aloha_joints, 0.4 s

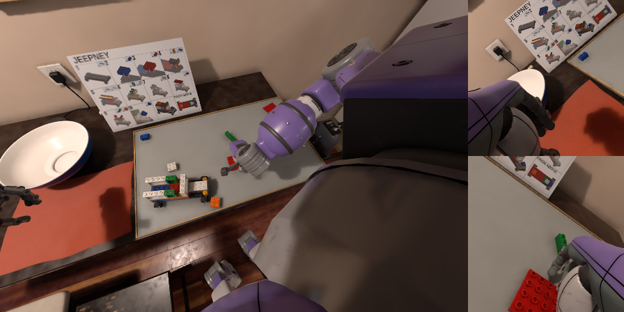R joints 79 60 -117 129 3 -81 123, 330 -239 29, 0 0 -100, 90 -43 0, 44, tips 15 7 119, 15 87 120, 6 44 74, -10 40 66. L joints 84 71 -75 100 80 -43 -2, 515 303 176, 0 0 -100, -86 50 0, 24, tips 15 -27 124, 24 -67 126, 7 -66 125, -10 -40 66. Torso joints 465. Base. Head -41 61. Camera 120 -43 585, 37 -32 -87, -66 -75 0
[1.461, 1.236, -1.316, 1.738, 1.403, -0.745, -0.043, 0.25, 0.015, -0.027, 0.124, 0.024, -0.067, 0.126, 0.007, -0.066, 0.125, -0.010, -0.040, 0.066, 1.383, 1.052, -2.040, 2.244, 0.051, -1.406, 2.145, 0.46, 0.015, 0.007, 0.119, 0.015, 0.087, 0.120, 0.006, 0.044, 0.074, -0.010, 0.040, 0.066, 0.465, 0.000, 0.000, 0.000, -0.716, 1.065]

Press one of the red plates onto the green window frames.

[1.461, 1.233, -1.317, 1.735, 1.402, -0.745, -0.043, 0.25, 0.015, -0.027, 0.124, 0.024, -0.067, 0.126, 0.007, -0.067, 0.125, -0.010, -0.040, 0.066, 1.377, 1.030, -2.066, 2.196, 0.035, -1.368, 2.178, 0.46, 0.015, 0.007, 0.120, 0.015, 0.087, 0.120, 0.006, 0.044, 0.075, -0.010, 0.040, 0.066, 0.466, 0.000, 0.000, 0.000, -0.716, 1.064]
